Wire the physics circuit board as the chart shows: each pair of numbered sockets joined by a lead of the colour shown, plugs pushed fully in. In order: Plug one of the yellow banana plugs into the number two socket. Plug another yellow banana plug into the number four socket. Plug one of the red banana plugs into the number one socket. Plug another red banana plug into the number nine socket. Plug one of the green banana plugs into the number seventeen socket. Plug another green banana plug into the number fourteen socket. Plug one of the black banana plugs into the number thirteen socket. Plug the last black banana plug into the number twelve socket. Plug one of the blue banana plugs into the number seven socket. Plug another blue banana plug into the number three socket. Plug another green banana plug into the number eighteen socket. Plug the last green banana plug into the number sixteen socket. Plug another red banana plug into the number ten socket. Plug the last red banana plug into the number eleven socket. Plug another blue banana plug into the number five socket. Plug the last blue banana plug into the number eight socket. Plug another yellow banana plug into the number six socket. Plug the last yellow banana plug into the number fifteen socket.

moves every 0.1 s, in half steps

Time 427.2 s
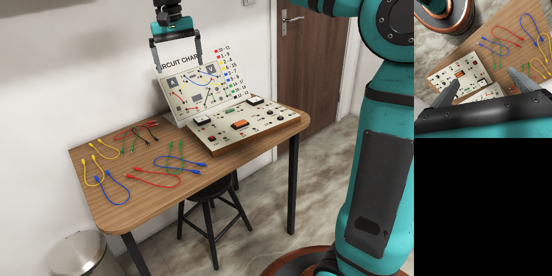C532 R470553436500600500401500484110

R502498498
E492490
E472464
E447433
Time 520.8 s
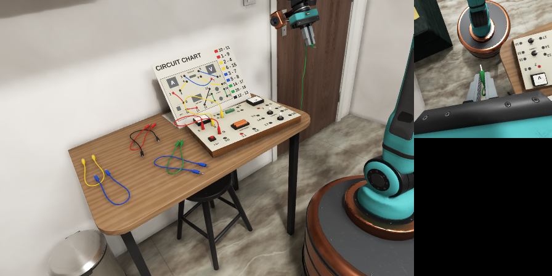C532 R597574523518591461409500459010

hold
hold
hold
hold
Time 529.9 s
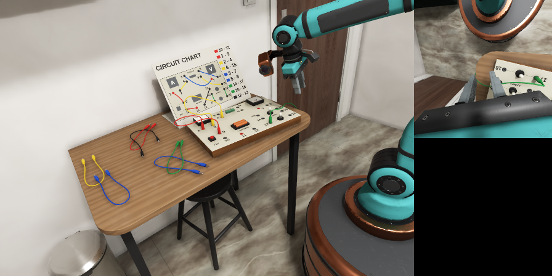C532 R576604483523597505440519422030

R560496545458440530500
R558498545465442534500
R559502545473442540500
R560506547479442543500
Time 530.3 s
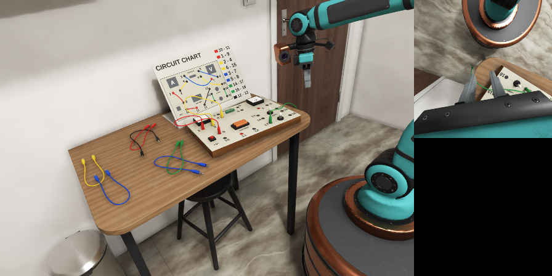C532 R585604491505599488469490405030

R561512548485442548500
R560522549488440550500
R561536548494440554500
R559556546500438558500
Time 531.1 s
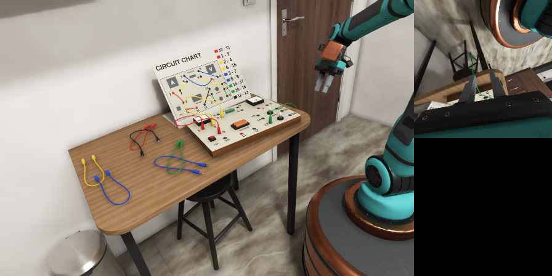C532 R604622507456584469546492412030

R521588514504478528500
R510556503502490513500
R503528499
hold
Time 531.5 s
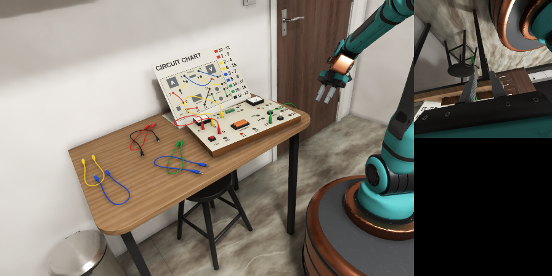C532 R607634509448578466555500416030

hold
hold
hold
R491520501499500502500
R479544506496500507500
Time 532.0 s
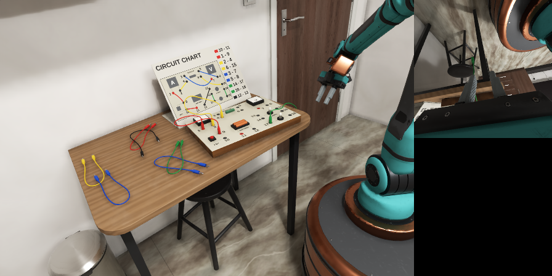C532 R607635509448578466555500416030

R463576509491500514500
R454598513489500522500
R447612514487500525500
R443614512487500527500
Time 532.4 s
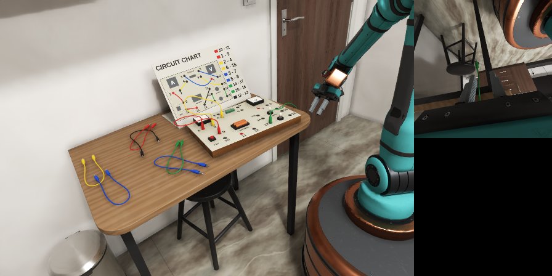C532 R600650511440570461555501417030

R445598506490500522500
R450578497492500516500
R455546488
R461524484
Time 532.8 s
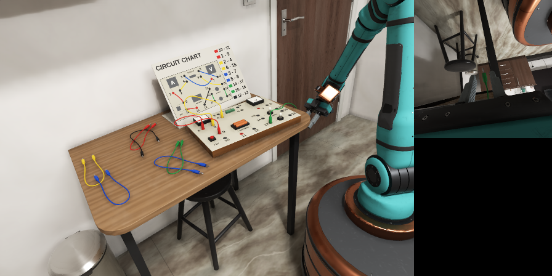C532 R591665511433561457555502417030

R474508484
hold
hold
hold
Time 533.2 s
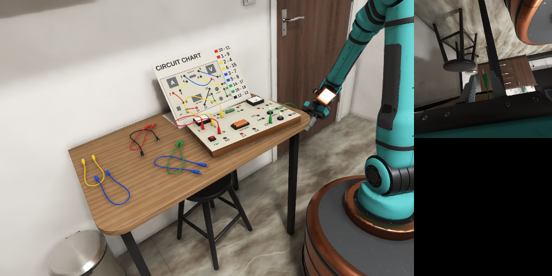C532 R588666510433561458555502417030

hold
R487492489499500502493
R473490480499500504500
R467490473
R470494476
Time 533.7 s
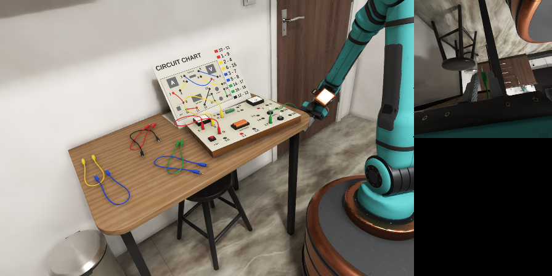C532 R584665507432560457555503417023

R480496484
hold
hold
R499498497499500502477
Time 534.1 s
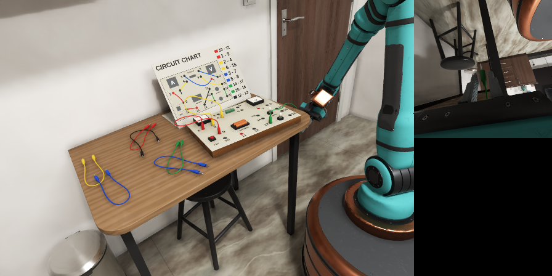C532 R582665505432560457555503417023

hold
R501498498
hold
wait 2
R521484512
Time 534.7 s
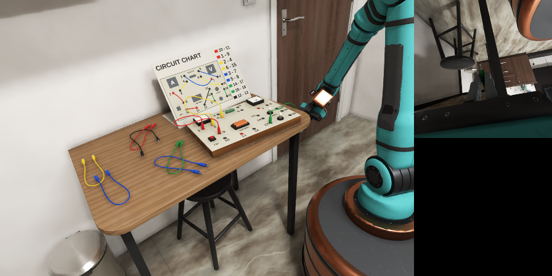C532 R582665505432559457555503417010

R542468526
R553436534503494499500
R552406532503486499500
R540372523503476497500
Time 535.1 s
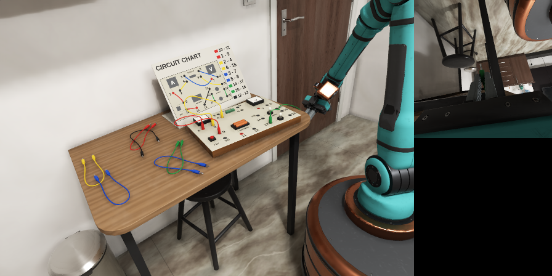C532 R589656510433560456557503418010

R528348515503468497500
R517334507505458498500
R510328503505454498500
R501330498504450497500
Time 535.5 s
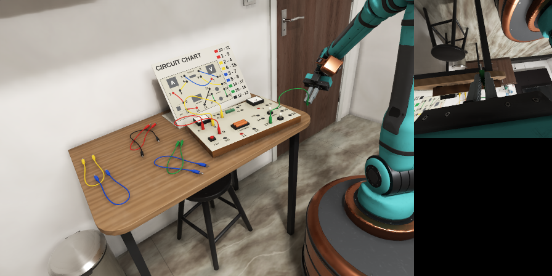C532 R593634512443562446571504430010

R495334492505448496500
R477346481504448495500
R458362469503448497500
R432386452503448497500
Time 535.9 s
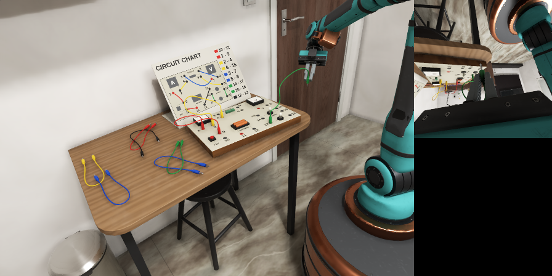C532 R590604510465566433590504457010

R422416446504454499500
R439450458503468500500
R468476475
hold
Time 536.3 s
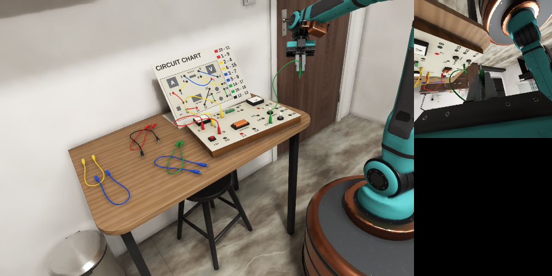C532 R581594504480567429597503476010

R498496496
hold
hold
hold
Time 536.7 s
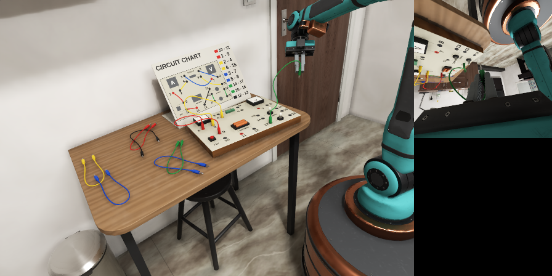C532 R580594503480567428597504477010

R477500483500492500500
R452504467502484499500
R421510445504472498500
R399514431506466499500
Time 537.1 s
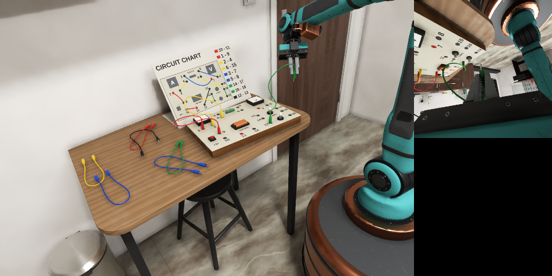C532 R571595497489568427599503487010

R385516422508460499500
R379518417509458501500
R380522418509460501500
R387528422506464501500
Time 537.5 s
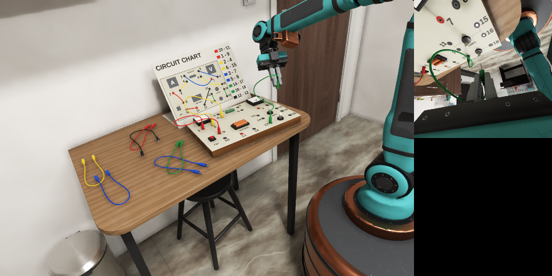C532 R551599484506572431599502512009

R402538432502468498500
R421546445500474496500
R445562462498484496500
R469572477496492498500
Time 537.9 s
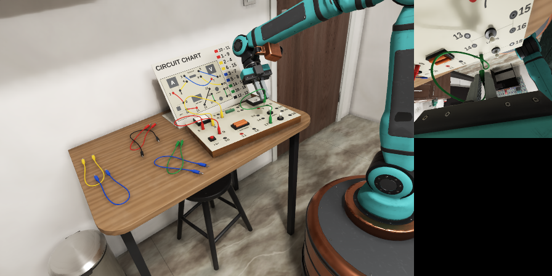C532 R538607476518571432597500526009

R488572490
R498560496
R500538498
hold
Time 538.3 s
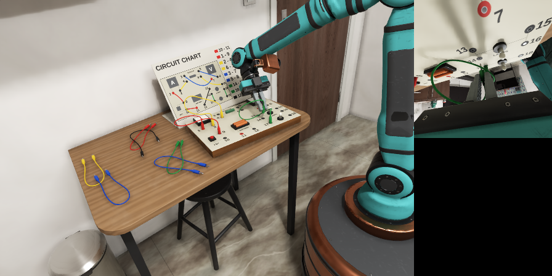C532 R537617475519570431597500526009

hold
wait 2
R500496494
R496494488
R494496482
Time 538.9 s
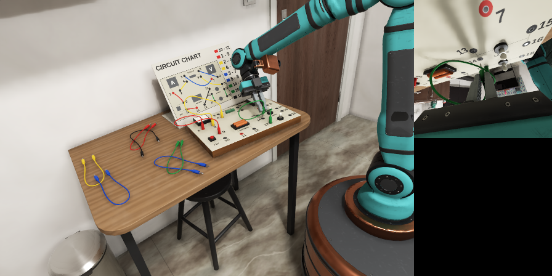C532 R537617474519570431597500526009

R494502480
R498508484
R500512492
R504508502
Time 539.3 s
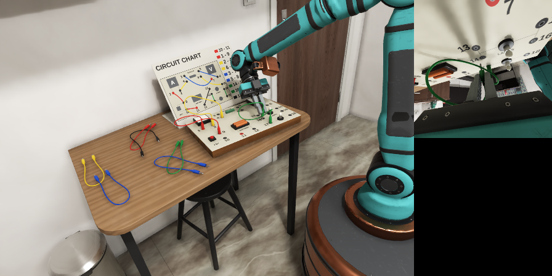C532 R536618472519570431597500526009

R506504510
R508500516
R508498518
R508498514
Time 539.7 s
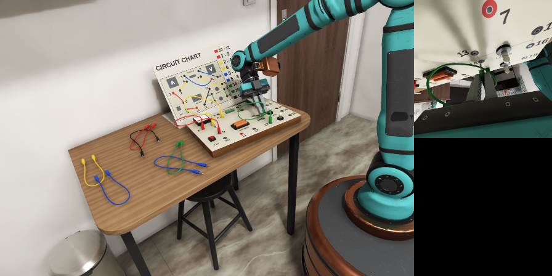C532 R537619474518570431597500526009

R506498508
hold
hold
hold
R502474500
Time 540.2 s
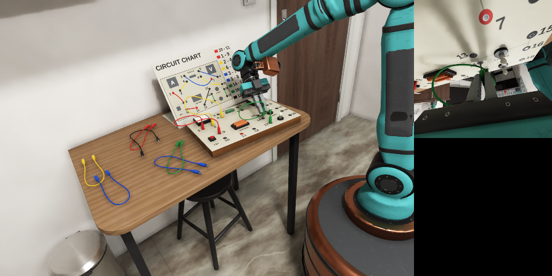C532 R537619475518570431597500526009

R502450500
R502432498
R502434498
R500454498
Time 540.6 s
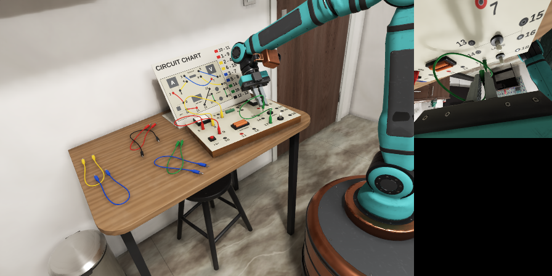C532 R537610475518571432597500526009

R502476498500500498500
hold
R502496498
hold
hold
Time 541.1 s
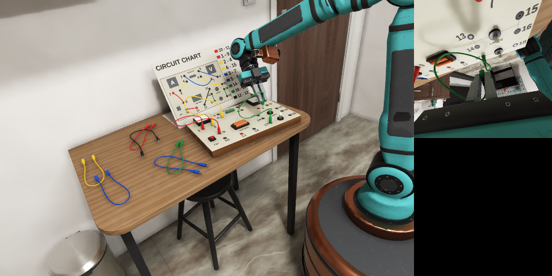C532 R537608475519570432597499526009

R502502508
R501506518
R501518526
R501528528
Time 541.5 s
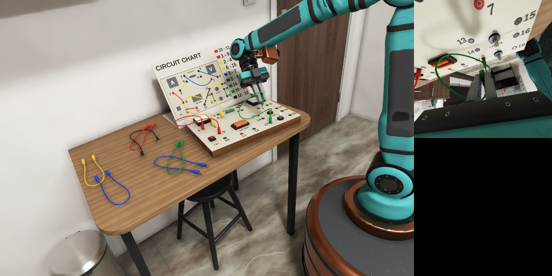C532 R537609478519570432597499526009

R501538522
R502540512
R502538502
R502532494
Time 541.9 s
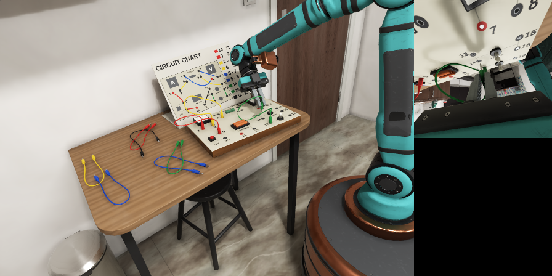C532 R537616481519570431597499526009

R502522486
R503512478
R503504476
R503500478
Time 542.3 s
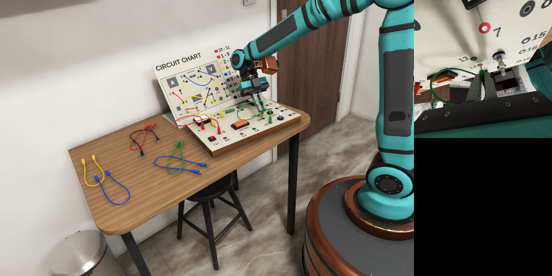C532 R537619478519571432597499526009

R503498482
R502498486
hold
hold
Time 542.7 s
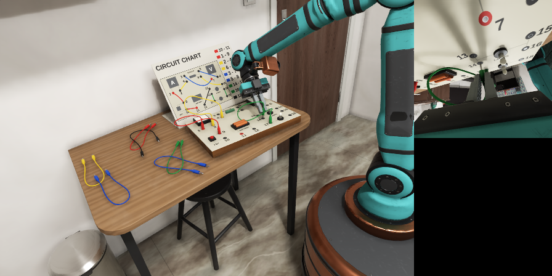C532 R537619476519571432597499526009

hold
R502498496
hold
R500504496
R500506498
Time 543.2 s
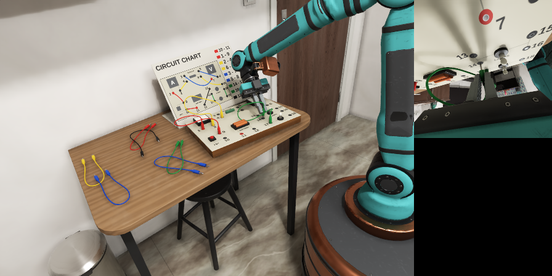C532 R537619475519571432597499526009

R500508502
R500504504
R500504506
R500504508
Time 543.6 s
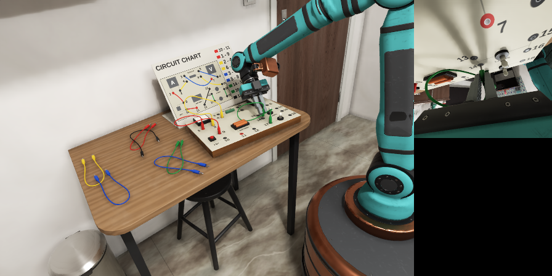C532 R537620476519570431596499526009

R500510508504500502500
R500518506508500504500
R500524504510500504500
R500524502
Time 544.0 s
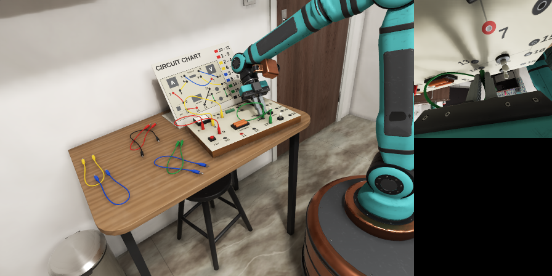C532 R537622476519571432596500526010

R500520502504500500500
R500518502500500500500
R502506500
R502496500
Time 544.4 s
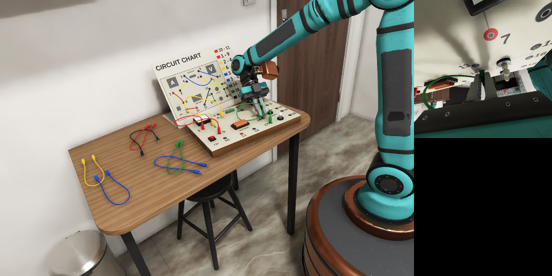C532 R537624477519569431596500527010

hold
hold
R502496500502500500500
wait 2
R502496500502500500510
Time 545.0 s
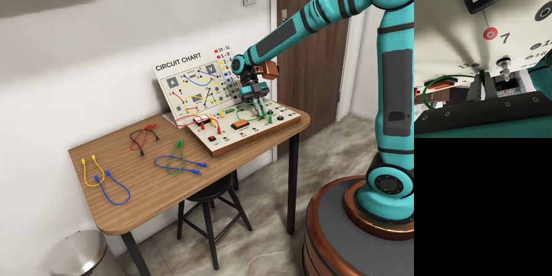C532 R537624476519570431596500526010

hold
hold
hold
R498484508
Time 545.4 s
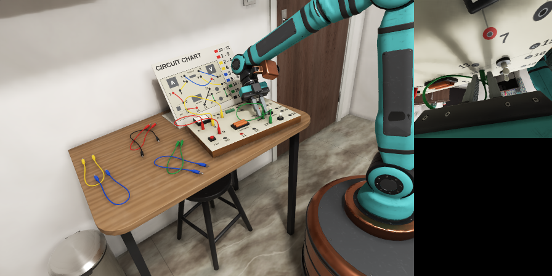C532 R537623477519571432596500526019

R493458528
R483426543
R472394553
R461378547512500504500
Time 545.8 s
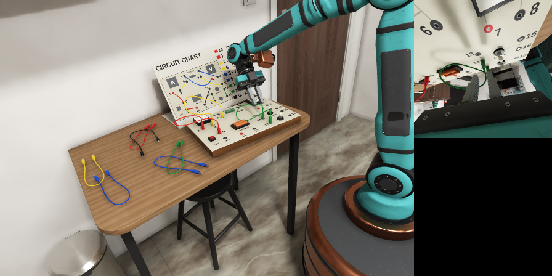C532 R533611484519571432596500526020

R453372535532500509500
R451378521556500515500
R452388511574500521500
R454398508584500523500
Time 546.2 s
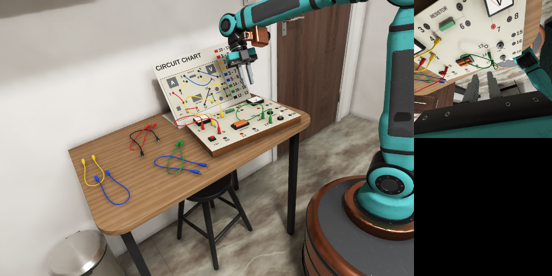C532 R525592488512590458596499526020

R454400507590500525500
R456404506582500525500
R459414504567498521500
R468434504546498515500
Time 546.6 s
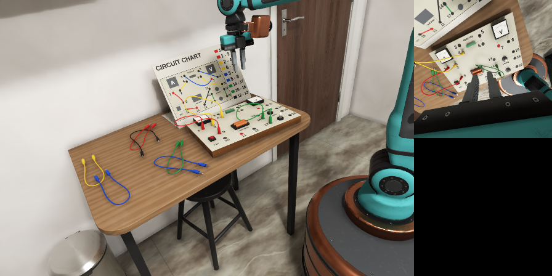C532 R518576489501600501596499526020

R481460502
R494482500
hold
hold
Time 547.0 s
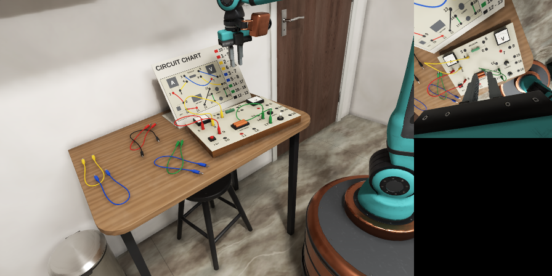C532 R516573490498600508596500527020

hold
hold
R473500487498512502510
R442502477494524503500
R403504462487546507500
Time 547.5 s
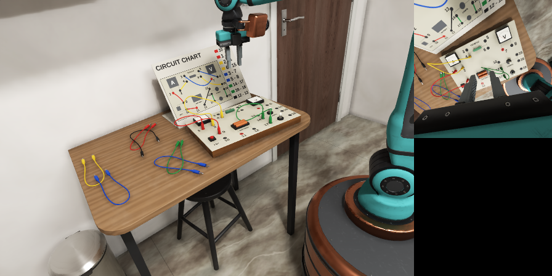C532 R512573488498600507598501521030

R379506454481564508500
R370506450479578508500
R375506453476584505500
R383504455476586504500
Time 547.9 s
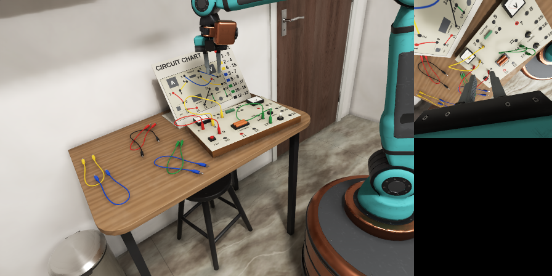C532 R491575481496600498598504480030

R393504458474588502500
R398502458474588499500
R403504461474588496500
R405502463474586493500
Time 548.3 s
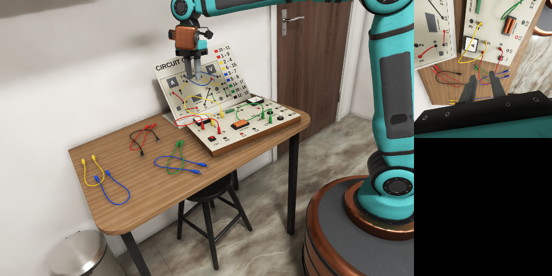C532 R473576474493599487575497434030

R407502464473586492500
R408502465471586490500
R412502465472586487500
R412504467472586484500
